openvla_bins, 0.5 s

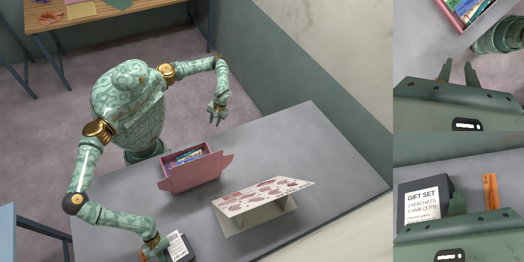R -144 583 1031, 34 89 30, -86 42 -28, 0. L 100 -47 1307, -15 67 73, -85 -46 25, 30. Base. Camera 2039, 1 -55 -84

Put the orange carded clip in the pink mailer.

134 114 137 128 139 145 8 128 128 128 128 128 128 70 128 128 128
